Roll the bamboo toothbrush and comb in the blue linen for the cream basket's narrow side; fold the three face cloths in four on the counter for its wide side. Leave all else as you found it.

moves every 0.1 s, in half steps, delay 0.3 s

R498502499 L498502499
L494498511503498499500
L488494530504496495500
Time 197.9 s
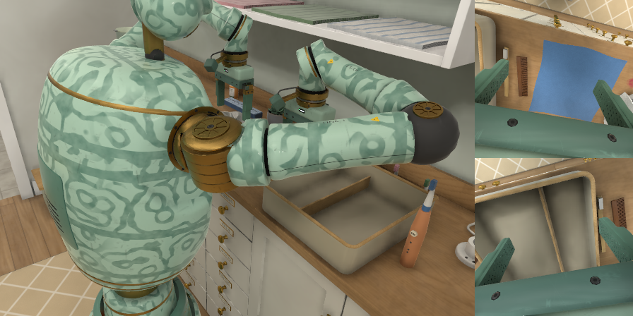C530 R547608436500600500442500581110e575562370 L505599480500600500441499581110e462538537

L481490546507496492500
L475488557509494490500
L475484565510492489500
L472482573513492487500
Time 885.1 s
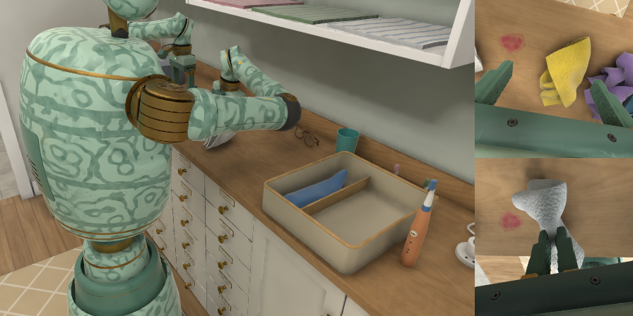C530 R498627530488598513565518426009e536587458 L460616569499600500442499582101e393577590

R519468466498478499500
R520472464498480499500
R519478466498482499500
R519482468499484497500
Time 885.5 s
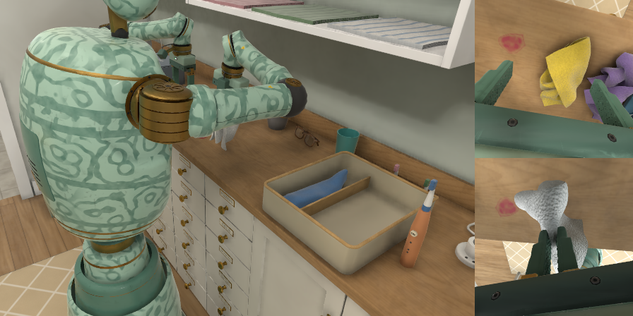C530 R501618525488599510575515436009e538580456 L460616569499600500442499582101e393577590

R518484470499486497500e511484478
R515488473498488499500
R509496484
hold
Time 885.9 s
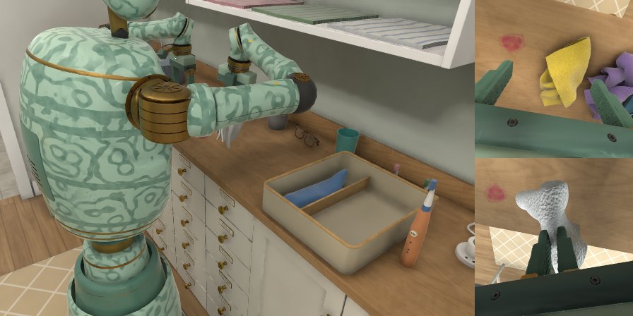C530 R506612517488599508584514447009e543575449 L460616569499600500442499582101e392576590

hold
R498500499
hold
R499502497500498500500
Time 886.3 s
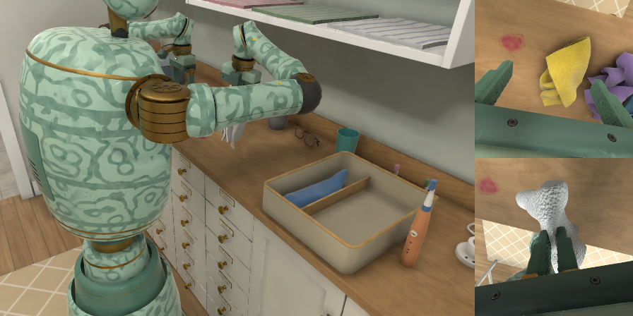C530 R507611515488599506586514450009e544575448 L460616569499600500442499582101e392576590

hold
hold
hold
hold
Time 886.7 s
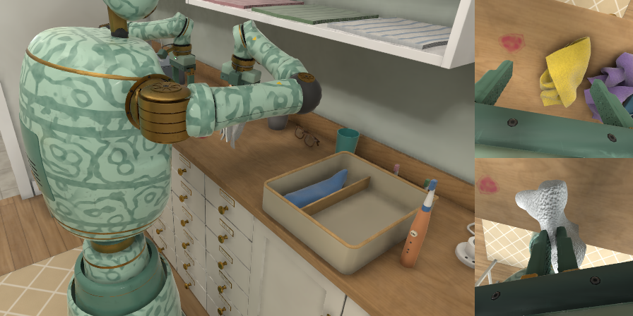C530 R507611515488599506586514451009e544575447 L460616569499600500442499582101e392576590

hold
hold
hold
hold
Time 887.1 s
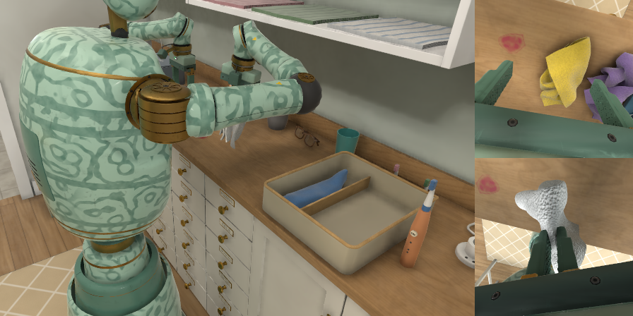C530 R507611515488599506586514451009e544575447 L460616569499600500442499582101e392576590

hold
hold
R507498483501494498500
R515496465501486498500
R519496456500484500500
